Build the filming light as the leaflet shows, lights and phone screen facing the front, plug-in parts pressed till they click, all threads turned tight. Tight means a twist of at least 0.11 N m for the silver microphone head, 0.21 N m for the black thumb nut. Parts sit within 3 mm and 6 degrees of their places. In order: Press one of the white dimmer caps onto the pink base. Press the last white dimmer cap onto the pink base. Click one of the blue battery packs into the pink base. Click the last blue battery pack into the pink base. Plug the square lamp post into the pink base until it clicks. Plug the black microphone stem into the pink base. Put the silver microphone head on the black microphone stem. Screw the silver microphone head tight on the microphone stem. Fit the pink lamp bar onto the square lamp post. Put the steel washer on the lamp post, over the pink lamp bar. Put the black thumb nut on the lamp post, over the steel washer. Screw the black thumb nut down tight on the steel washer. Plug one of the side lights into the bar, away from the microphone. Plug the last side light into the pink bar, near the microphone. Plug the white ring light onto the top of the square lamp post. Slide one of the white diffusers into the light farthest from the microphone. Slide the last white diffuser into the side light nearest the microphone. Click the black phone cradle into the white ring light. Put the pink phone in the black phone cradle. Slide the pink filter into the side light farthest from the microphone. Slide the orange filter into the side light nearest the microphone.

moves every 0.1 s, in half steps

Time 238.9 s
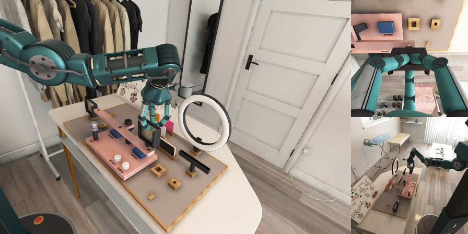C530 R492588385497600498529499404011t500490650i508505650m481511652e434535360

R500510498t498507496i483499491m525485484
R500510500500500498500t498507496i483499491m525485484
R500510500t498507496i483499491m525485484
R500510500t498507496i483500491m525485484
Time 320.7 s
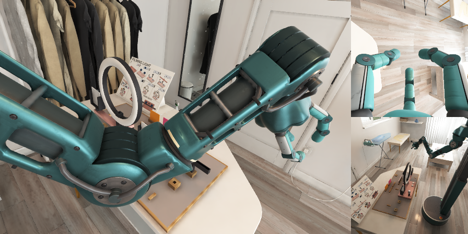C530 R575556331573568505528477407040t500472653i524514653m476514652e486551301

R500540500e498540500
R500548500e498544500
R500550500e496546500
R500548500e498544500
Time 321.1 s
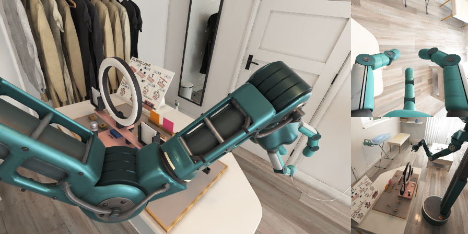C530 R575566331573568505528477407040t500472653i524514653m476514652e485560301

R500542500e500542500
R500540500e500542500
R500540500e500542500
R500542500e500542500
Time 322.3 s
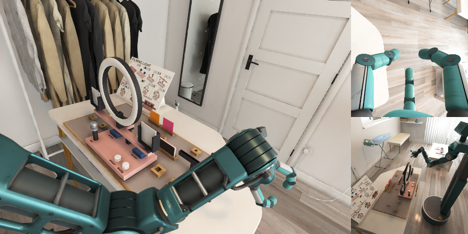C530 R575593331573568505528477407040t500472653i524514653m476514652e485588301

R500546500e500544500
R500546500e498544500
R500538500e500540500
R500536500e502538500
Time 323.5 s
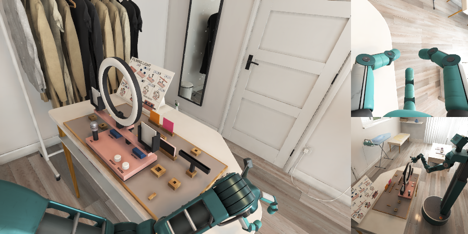C530 R575620331573568505528477407040t500472653i524514653m476514652e485615301

R500518500e504524500
hold
hold
hold
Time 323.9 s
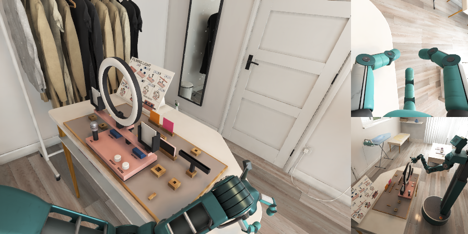C530 R575621331573568505528477407040t500472653i524514653m476514652e486617301

hold
R498504502500498500500
R491504507500492496500
R483506514503486492500
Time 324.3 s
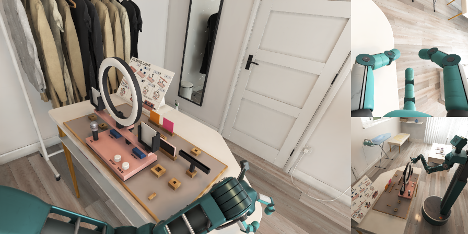C530 R574622332574566508531477408040t500472653i524514653m476514652e485618301

R473510526503476486500
R465510533504470482500
R458508536506468482500
R454506538506466480500
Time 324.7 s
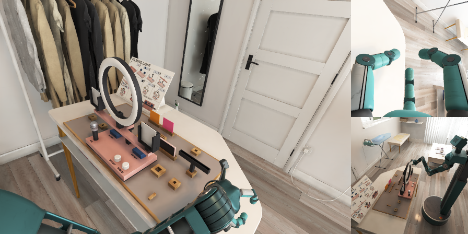C530 R566623340578556527548475416040t500472653i524514653m476514652e478625299

R452508539506466480500
R450508539506466480500
R448508541506466480500
R448508543506468480500
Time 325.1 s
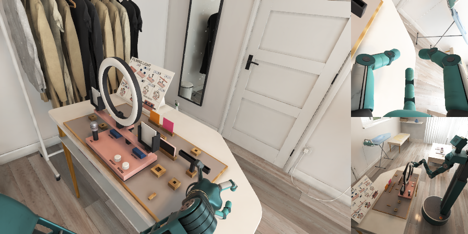C530 R554624350576542549563469429040t500472653i524514653m476514652e469631298

R447510545506468480500
R445512545506466480500
R447514545506466480500
R449514547508468481500
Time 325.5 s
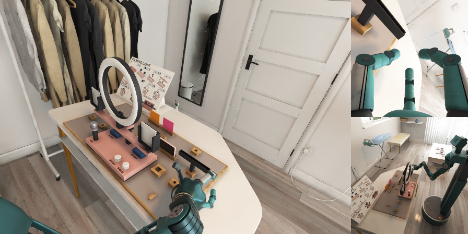C530 R542626360567528569574462445040t500472653i525514652m476514652e462635297

R451514547510468481500
R453514548510468481500
R459514550510468481500
R465514551510470483500
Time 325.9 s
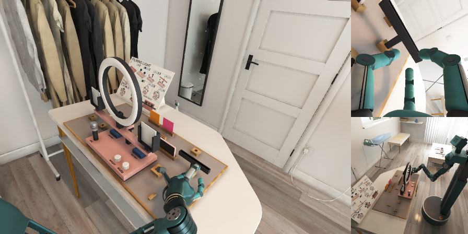C530 R532629372551514585579454460040t500472653i524514652m476514652e458637298

R476510542507476487500
R487504529505484490500
R495502514503490494500
R498500504
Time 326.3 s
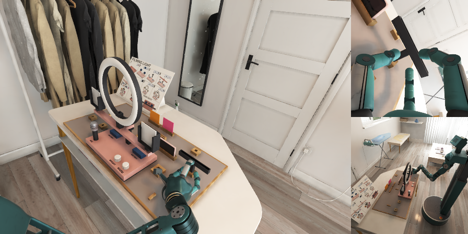C530 R529630377542508590580450467040t500472653i524514652m476514652e459636300

R500500500
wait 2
R502502504
R505502511498502502500
R508500519
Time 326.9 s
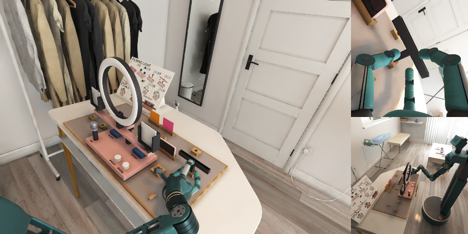C530 R530630378543509590580450467040t500472653i524514652m476514652e459636300

R512500525
R511504527
R511504527t500503500i498499500m502499500
R510502521t500505500i496497500m504498500
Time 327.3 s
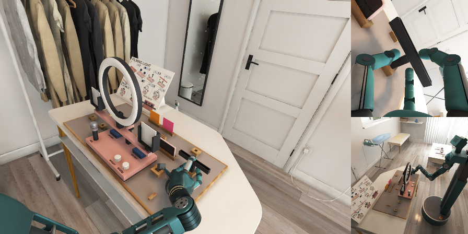C530 R532631384543509590580451467039t500472653i524514652m476514652e462634303

R507502515t500505500m504498500
R503500506t500505500i496497500m504497500
Rt500505500i499500500m504497500
R500500500t500505500m504497500
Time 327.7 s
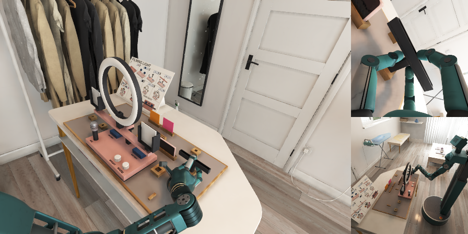C530 R533631386543509590580450467028t500479653i521512653m481511653e463633304

Rt500505500m504497500
Rt500501500m505497500
Rt500499500m505497500
Rt500504498i496498498m503498498
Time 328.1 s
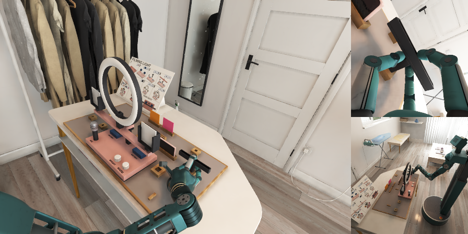C530 R533631386543509590580451467025t500481653i522512653m485509653e463633304

Rt500511496i489493495m509495495
Rt500514494i485491493m513493492
Rt500512495
R500498500m513492492
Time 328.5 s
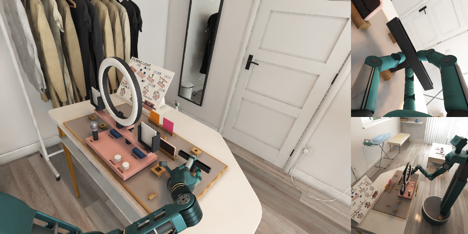C530 R533631386543509590580451467021t500483652i520511652m486508652e463633304

R500488500i486491493
R500474498t500512494m514492492
R499464492i485491493
R494458481t500513494
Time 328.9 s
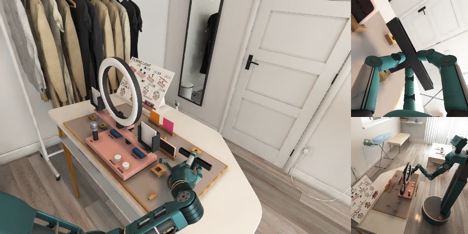C530 R533626385543509590580451467021t500483652i520511652m486508652e464633304

R482464456502498500500i485490492m515491491
R469476431504498500500i484490492
R454486419506498499500t500514493i483490491m516490490
R440494418506498499500t500515492i482489490m518489489
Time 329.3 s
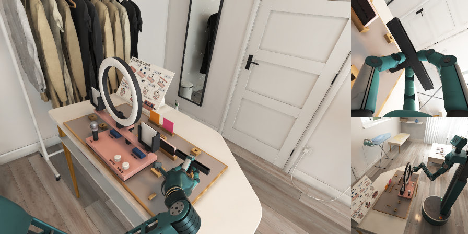C530 R527620372542507590580451466020t500484652i519511652m486508652e459636298

R429500427504496498500i482489490m518489489
R420502436504496498500t500515493i482489491
R410504451504498498500m517489489
R403506468
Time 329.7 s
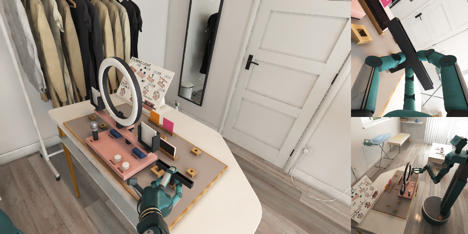C530 R509620358541504591581451466020t500484652i519511652m486508652e443642291

R402504490
R411504507
R436504516500500502500
R462502514
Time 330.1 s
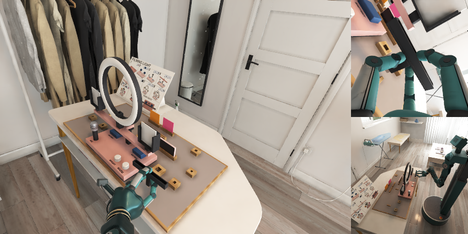C530 R491621358541505591581452466020t500484652i519511652m486508652e426644289

R485502509
hold
R500500500
hold
hold
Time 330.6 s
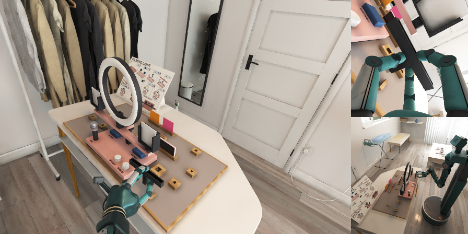C530 R489621359541505591581452466020t500484652i519511652m486508652e424644289

R500494500
R500484500e502486500
R500472500e500470500
R500464500e500460500
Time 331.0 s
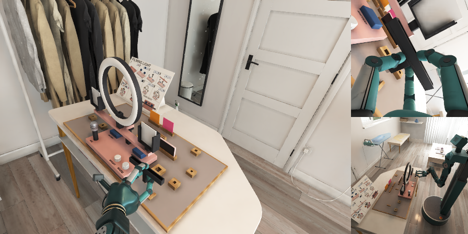C530 R489618359541505591581452466020t500484652i519511652m486508652e424641289

R500456500e504460500
R500450500i482488491e508460501
R500454500i482488491e504460500
R500458500i482488490m517489489e502460500
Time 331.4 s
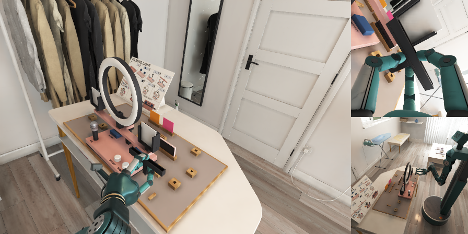C530 R489608359541505591581452466020t500484652i519511652m486508652e425632289

R500462500i482488490m517489489e500460500
R500460500i482488490m517489489e500460500
R500458500i482488490m517489489e500460500
R500460500i482488490m517489489e500460500
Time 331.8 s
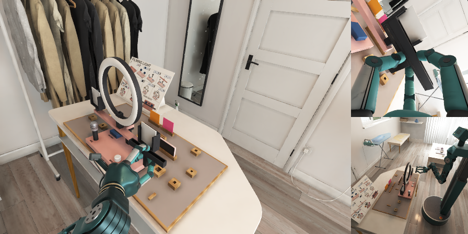C530 R489598359541505591581452466020t500484652i519511652m486508652e425623289

R500462500i482488490m517489489e500460500
R500462500i482488490m517489489e498460500
R500460500i482488490m517489489e500460500
R500460500i482488490m517489489e500460500
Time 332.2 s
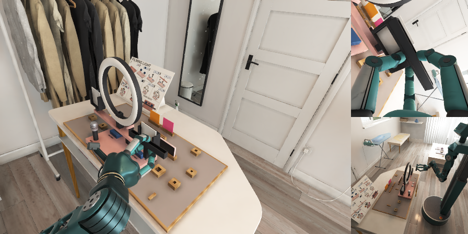C530 R489590359541505591581452466020t500484652i519511652m486508652e425615289

R500460500i482488490m517489489e500460500
R500462500i482488490m517489489e498460500
R500462500i482488490m517489489e500460500
R500462500i482488490m517489489e500460500
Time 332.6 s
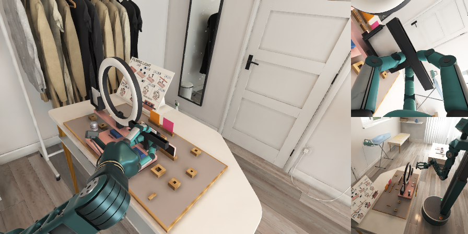C530 R489581359541505591581452466020t500484652i519511652m486508652e425606289

R500460500i482488490m517489489e500460500
R500460500i482488490m517489489e500460500
R500466500i482488490m517489489e496460500
R500476500i482488490m517489490e492464499
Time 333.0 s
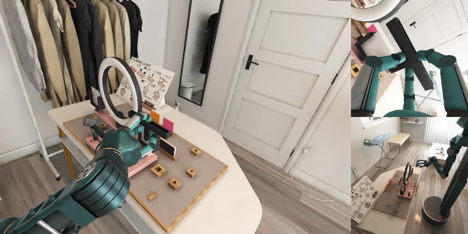C530 R489573359541505591581452466020t500484652i519511652m486508652e425597289

R500488500i482488490m517489490e494480499
Ri482488490m517489489
Ri483488490m517489489
R500498500i483488490m517489489
Ri483488490m517489489
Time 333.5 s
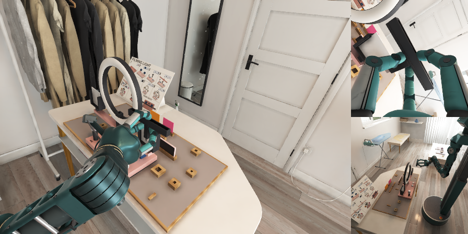C530 R489572359541505591581452466020t500484652i519511652m486508652e424594289

Ri483488490m517489489
R493500507498500500500i483488490m517489489
R482502518i483488490m517489489
R462504536498502502500i483488490m517489489
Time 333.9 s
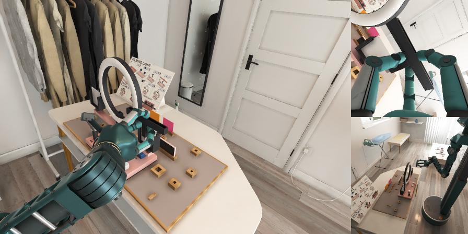C530 R486572362541506591581452466020t500484652i519511652m486508652e423594288

R440508554i483488490m517489489
R423508567496502500500i483488490m517489489
R415508570496502500500i483488490m517489489
R415508572498502502500i483488490m517489489
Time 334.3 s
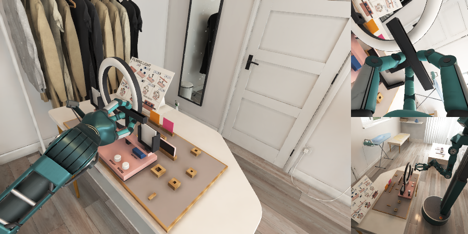C530 R470574377543508590580451466020t500484652i519511652m486508652e416594282

R416510574i483487490m517489490
R426510583i483487490m517489490
R437510592498498498500i483487490m517489489
R456510598498500498500i483487490m517488489
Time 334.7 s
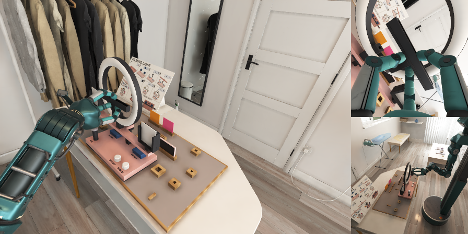C530 R455576395544509589580451465020t500484652i519511652m486508652e422594282

R480512601i483487490m517488489
R500512582498500500500i483487490m517488489
R511508555i483487490m517488489
R509504529i483487490m517488489
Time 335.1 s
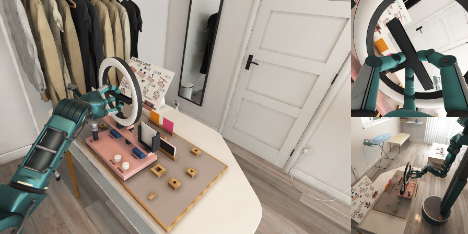C530 R455579411545509589579450465020t500484652i519511652m486508652e427594296

Ri483487490m517488489
Ri483487490m517488489
Ri483487490m517488489
Ri483487490m517488489
R500502500502502500500i483487490m517488489
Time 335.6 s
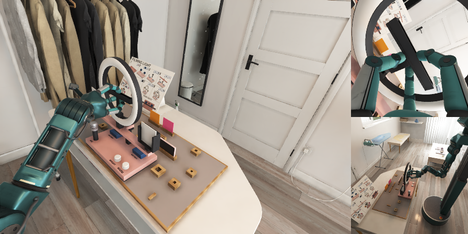C530 R455579411544509589579450465020t500484652i519511652m486508652e427594297

R498504500504504498500i483487490m517488489
R496508500504506498500i483487490m517488489
R496508500504506498500i483487490m517488489
R498510500504504498500i483487490m517488489
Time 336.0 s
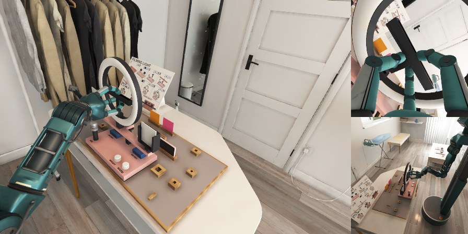C530 R454580411548506588578451461020t500484652i519511652m486508652e426594295

R500510498i483487490m517488489
R500510498i483487490m517488489
R500510500i483487490m517488489
R500508500i483487490m516488489
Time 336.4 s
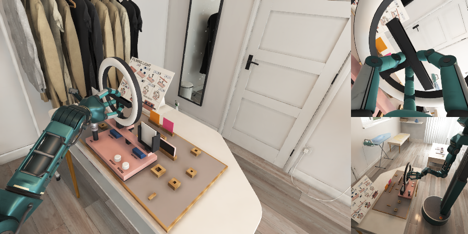C530 R455582411549505587577451460020t500484652i519511652m486508652e426594294

R500508500i483487490m516488489
R500506500i483487490m516488489
Ri483487490m516488490
Ri483487490m516488490
Ri483487490m516488490
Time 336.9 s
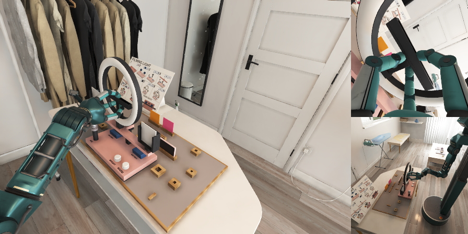C530 R454583411549505587577451460020t500484652i519511652m486508652e426594293

Ri483487490m516488490
R500502500i483487490m516488490
R500506500i483487490m516488490
R500512500i483487490m516488489
R500518500t500514493i483487490m516488490
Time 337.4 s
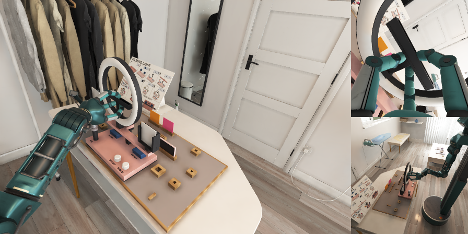C530 R455584411549504587577451459020t500484652i520511652m486508652e426594293

R500524500i483486490m516488490
R500528500i482486489m516488490
R500532500i482486489m516488490
R500534500494500503500
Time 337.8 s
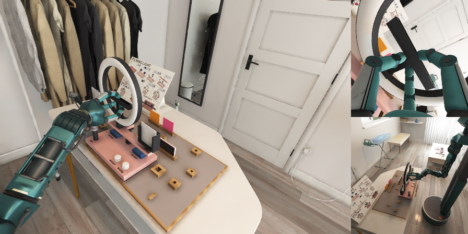C530 R455584411549502587576451458020t500484652i520512652m487508651e426594293

R500530500
R500520500
R500510500
R500502500i481489490m516491490
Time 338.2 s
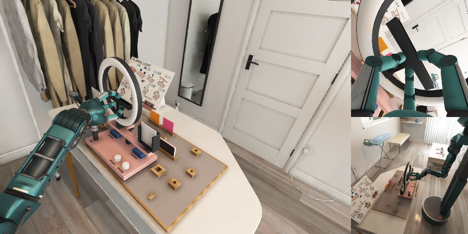C530 R455584411549504587577451459020t500484652i520512652m486508652e426594293

R500498500t500507497i491495496m508495496
Rt500500499i501500500m501500500
R500498500t500499500i501501500m499500500
Rt500499500i502501500m499501500
Rt500499500i502501500m499501500
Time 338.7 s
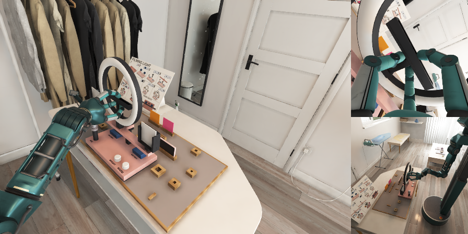C530 R455584411549506587577451460024t500482652i522512652m485509652e426594293

Rt500497499i503502500m498501499
Rt500490500i506503500m491505500
Rt500488500i504502500m489506500
Rt500493500i501501500
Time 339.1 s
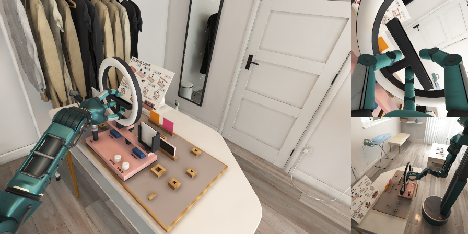C530 R455584411549505587577451460039t500473652i526515652m478513652e426594293

Rt500499500i498499500m497502500
Rm500500501
hold
hold
hold
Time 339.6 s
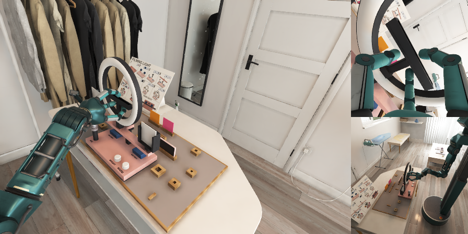C530 R455584411549505587577451460041t500472652i524514652m475515653e426594293

R495500491
R490500481
R484498474
R484498474
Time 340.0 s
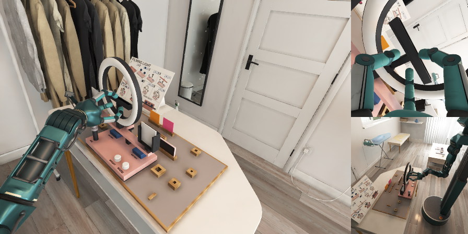C530 R452583407549505587577451460041t500472652i524514652m475514653e425594290

R484498474
R484500474500502498500t500502500i498499500m503498499
R484496474t500503499i496498499m505497498
R482488476504500500500t500511496i485491494m516491493
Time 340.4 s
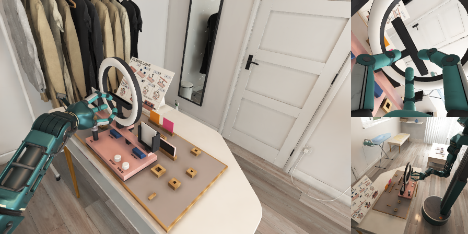C530 R449583402550505587577450459034t500474651i522512652m479512651e424594284

R481468486510498505500t500501500i498499500m501499500
R480442498515498510500t500507498i490494496m509495497
R481418512519498514500t500496502i507504503m493504503
R482402520523496514500m494503503
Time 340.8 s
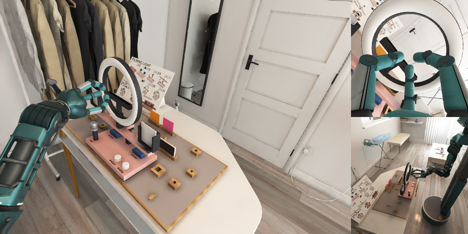C530 R444568402548498588581462455024t500478651i517510650m483510650e425594285

R484396523525496516500t500495502m493504503
R488396523524496518500t500498501
R492394521524496518500
R498394518524496518500
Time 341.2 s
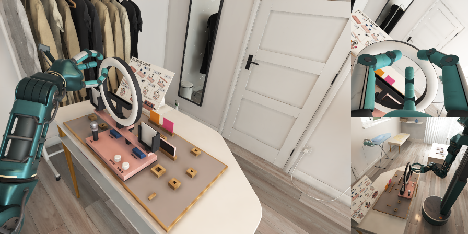C530 R442545407547488588586482452034t500475652i522513652m478513652e426594298

R510394517524498520500
R523400516522500522500
R540414518518504522500
R560432520512508521500
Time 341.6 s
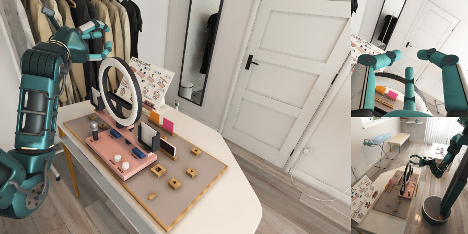C530 R449524411550484585586504450034t500475652i522513652m478513652e429590315

R580456526504510522500
R593478531500514524500
R599504534494516523500
R597522536488516523500
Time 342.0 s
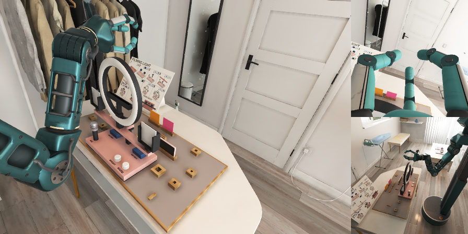C530 R469522417561496579579517441034t500475652i522513652m478513652e437584328

R593534535486514523500
R589546537484512523500
R583556536480510522500
R577564534478510524500
